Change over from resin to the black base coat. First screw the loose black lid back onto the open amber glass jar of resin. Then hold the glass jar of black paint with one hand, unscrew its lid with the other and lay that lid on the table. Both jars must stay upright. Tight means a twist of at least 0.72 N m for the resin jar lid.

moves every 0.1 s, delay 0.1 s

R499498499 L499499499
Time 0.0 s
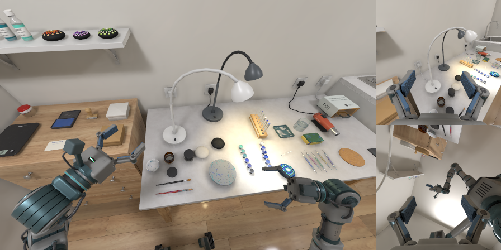C548 R566620293401507513490539408096e619680238 L460580314550506586585514449096e389643264

R499496498 L499495498
R500489498501500500500e495495506 L500488497501500500500e499491496
R500481498e492488508 L500480496e499482492
R499474497e494481508 L499474495e499476492
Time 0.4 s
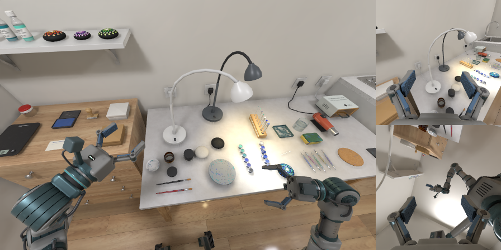C548 R566619294401506513490540409096e618682241 L460579316550506586585514449096e388643266

R499471497e498478509 L499472497e500474495
R499473499e499478508 L499473500e501476496
R500477500e498480504 L499477500e501480494
R500479499e497481502 L499480499e500482493
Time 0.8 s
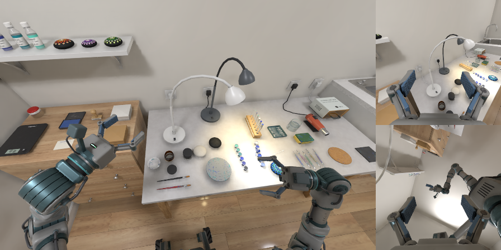C548 R564618302401506513490540409096e615683252 L458578323550506586585514449096e386642272

R499479499e497481501 L499480498e500482493
R499479499e497481501 L499480499e501482494
R499480500e496481501 L499481500e501483494
R499485500e494484498 L498487501e500487491
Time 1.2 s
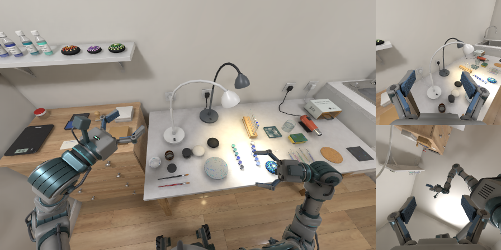C548 R563619309401506513490540409096e612684259 L457579330550506586585514449096e385642275

Re495492498 L498494500499500500500e499494493
hold
hold
hold
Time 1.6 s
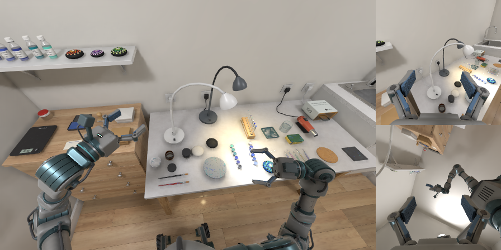C548 R562622312401506513490539409096e610684261 L456582333550507586585514449096e384643276

R499498498500500500500
R499498498500500500476 L500499497500500500476
L505507495500504504500
L511517491499508509500
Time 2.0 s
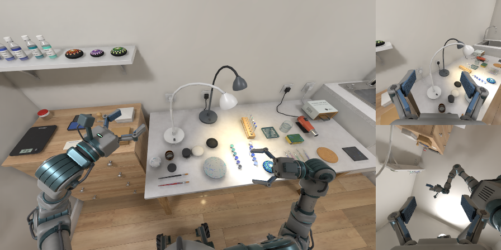C548 R562621311401506513490539409091e610684261 L457582333551507586585514449090e384643276

L518529488499514515500
R499498499500500499500 L523539485501520519500
R492501501501501495500 L524542481508527515500
R482505504502501491500 L521537478516533508500
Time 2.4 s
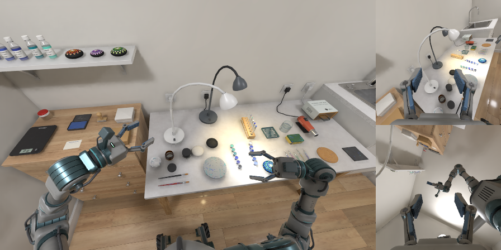C548 R562621312401508513491539409072e610684261 L465596328567520572565533431072e382646272

R468507507501502484500 L508521478521534496500e508549468
R458508510500503478500 L493502482521533485500e524553478
R454508510498502476500 L479492496515526475500
R455507510497501477500 L471490511506518468500
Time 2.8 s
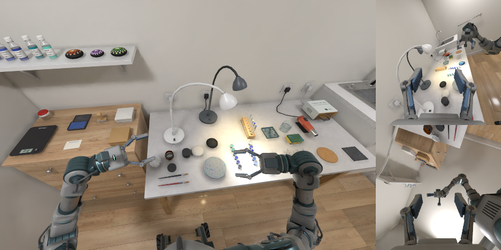C548 R547625316407533515500541409072e617676267 L467604320593496536533550420072e386665260

R459506509496501478500e523436544 L470495519498512467500
R465506508496500481500e504448548 L475500522494508469500
R468505507496498483500e483466553 L479504523491505471500
R467506508496497483500e466478557 L481508525488504471500
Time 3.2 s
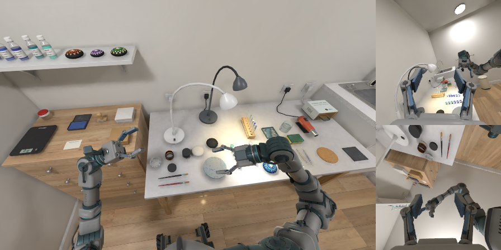C548 R530629320422561511512533407072e626651286 L456603329587455522538531413072e405682259

R459509511495493481500 L481517531482504468500
R452514513496489478500 L482528535475503465500
R451520515499484478500 L486538534469501466500
R454524516501481481500e445480536 L492544529466498470500
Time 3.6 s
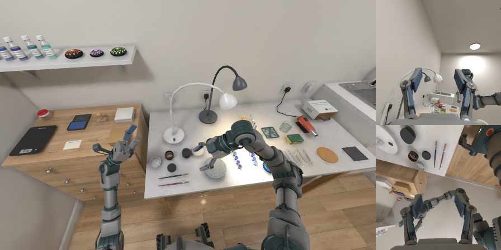C548 R512635325443582497534520408072e605643311 L448613342559428537538484409072e423692255

R458529518504478484500e454480526 L500549520462495478500
R463532519507476487500e459483519 L505550511461493487500
R471530516508478490500e468487513 L505545501468491499500
R477525515508482492500e475493508 L504537494476492508500
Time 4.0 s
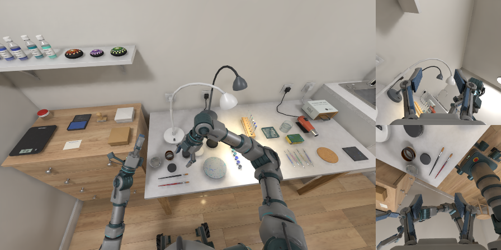C548 R495649334466593487566514426072e584636323 L449633351536446576533431435072e423698239

R480524514508483493500 L504535491478493512500e406444496
R478530516510480492500 L503542488478493522500e413429506
R476538519511476491500 L502553484478495533500
R476544520511475489500 L497558483481496540500
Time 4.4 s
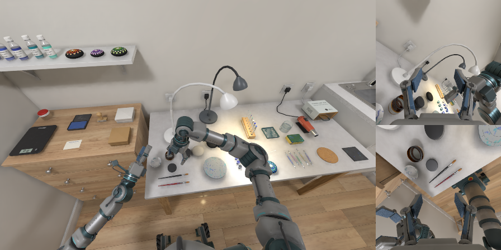C548 R486662341481598491586512450072e572634327 L451651347535482592557427464072e386677236

R479546517510477488500 L495557484486497542500
R485545511507484490500 L496552487490499541500
R491542506504491494500 L498546490492501537500
R497536503502495497500 L499539492493502532500
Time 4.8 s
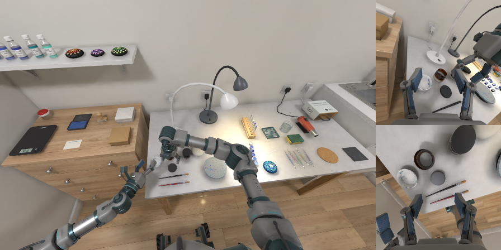C548 R479681348499600499597501477072e557636327 L449675341529519594592467478072e373657240

R500530501 L500532493493502526500
R501522499 L500521495495502518500
R501514498 L500511497497502510500
R501508498 L501504498499501505500
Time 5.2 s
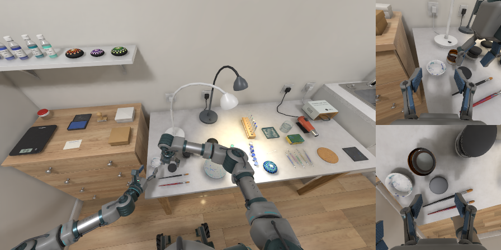C548 R478694348501600500598499480072e555641325 L448688339522536591597497477072e372654244

R501503499 L501501499
R501500499
hold
hold
hold
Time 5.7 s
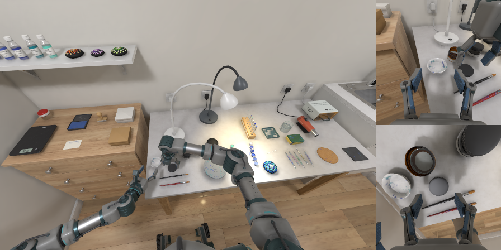C548 R478696348500600500598500480072e555642325 L448689339522537590597500477072e372654245

hold
L502497499
R502497499
L502497499
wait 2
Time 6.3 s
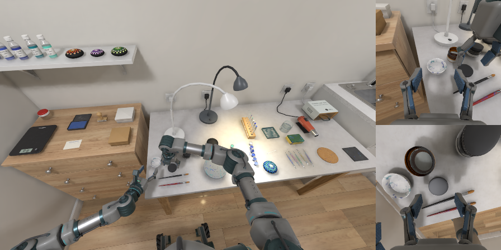C548 R478695348500600500598500480072e555642325 L449689339522536590597500477072e372654245

R501499499
R502505502
R504512505
R504518504
R502520501
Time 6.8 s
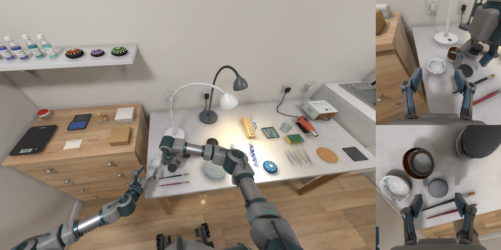C548 R479698349501600500598499480072e555643325 L449689339522536590597500477072e373654245

R501516498
R501511499
R501505499
hold
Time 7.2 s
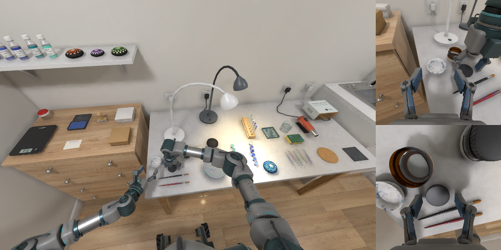C548 R479706349501600500598499480072e555646324 L449689339522536590597500477072e373654245

hold
hold
R501498499500500500469
hold
hold
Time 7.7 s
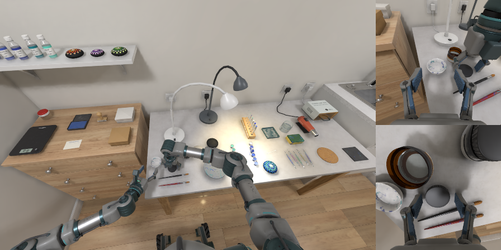C548 R479706349501600500598499480070e555647324 L449689339522536590597500477072e372654245

hold
hold
hold
R501493499
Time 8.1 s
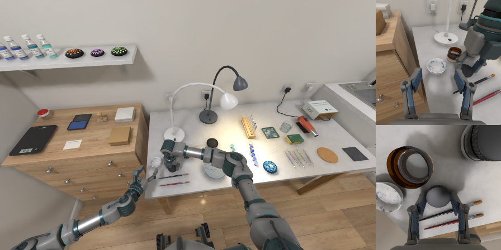C548 R479706349501600500598499480054e555647324 L449689339522536590597500477072e372654245

R501482499
R501468500
R501456501500498500500
R500454509500497500500 L505499501499497501500
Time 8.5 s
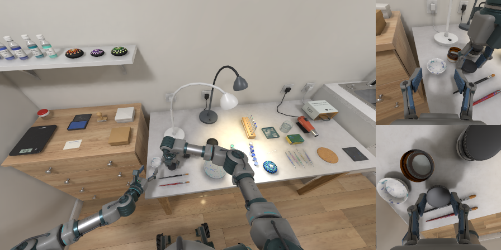C548 R479697349500600500598500480054e556643325 L449689338522536590597500477072e372654245

R497461523500496500500 L513499504499492501500
R495474535499496500500 L524500510499485500500
R495487539500497500500 L535501515499478500500
R496496537501498500500 L544502518499472501500
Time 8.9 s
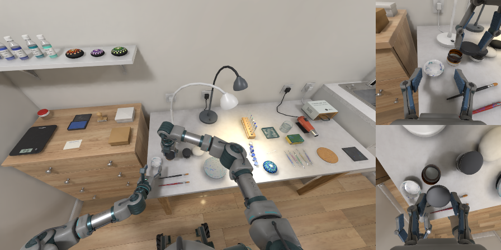C548 R477683361500600498599499486054e551634327 L455689342507538592600499492072e379660252

R497499532502498500500 L548501519500469501500
R498498525 L547501517501471501500
R498499517 L541504515501476501500
R499499509 L530509513501483500500
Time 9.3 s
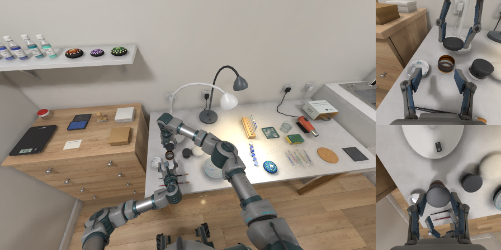C548 R475683373501600499599499488054e541629326 L474691350469538587594500533072e413677271

R500499503 L517515511501492500500
L507516509
L501513506
L499508503
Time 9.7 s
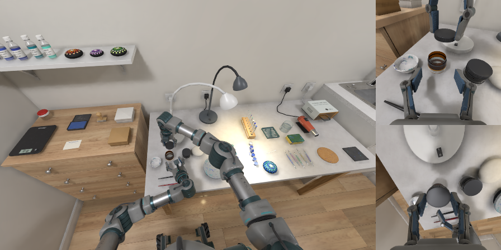C548 R475683375500600500599500488054e537628325 L480697355459537583590500544072e430680276

L499504501
R500498498
hold
hold
hold
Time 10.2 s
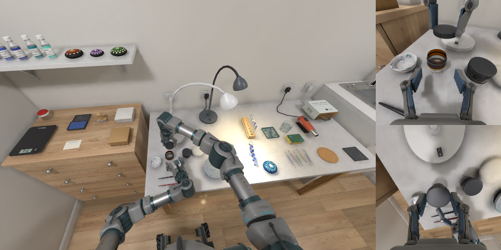C548 R475683375501600500599499488054e538628325 L480700356460537584590500543072e430680275

hold
hold
R500498498 L499499499
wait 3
R499502489 L494501508e496495504
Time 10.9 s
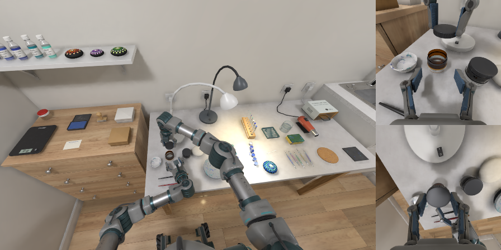C548 R475683375501600500599499488054e538628325 L479700356460537584590500543072e430681275

R498507480 L488505516
R498512479 L486507521
R498515483 L488508520
R499514490499500500500 L491505516
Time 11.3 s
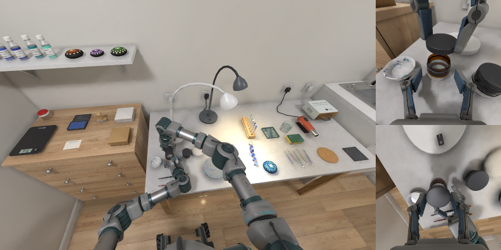C548 R473687368500600500599500488054e541632326 L475703363460537584590500543072e428679277

R501511496 L494503512
R501506498 L497501506
hold
hold
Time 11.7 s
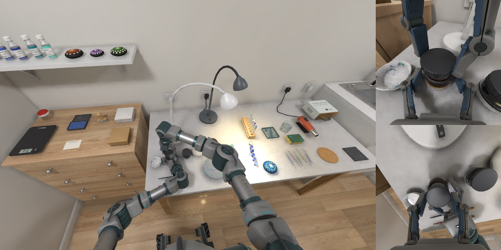C548 R473692366501600499599499488054e542635325 L473705367460537584590500543072e428678278

hold
R500499500 L500498499500500500469
R500501501
R501503500
R501503500
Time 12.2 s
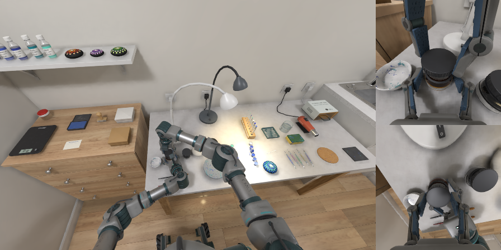C548 R473692367501600499599499488054e541635325 L473704367460537584590500543061e428678278

R500503500
R500504499
R500504498e497507497
R501503499
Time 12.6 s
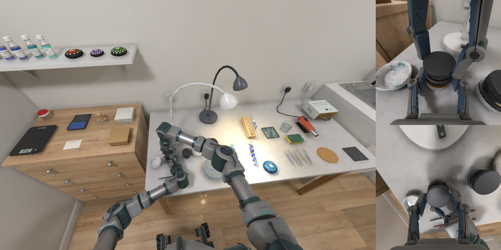C548 R473694367500600500599499488054e541636325 L473704367460537584590500543054e428678278

R501502499
hold
hold
R501500499501506500500
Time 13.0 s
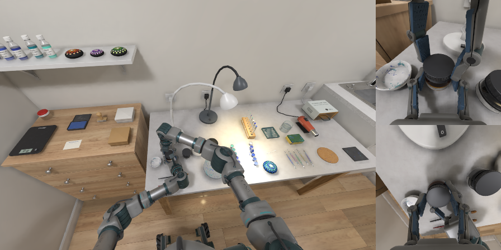C548 R473695367500600499599500488054e541637324 L473704367460537584590500543054e428678278

R501501499501517500500
R501500499500530500500
R501500499500542500500
R501500499501549500500
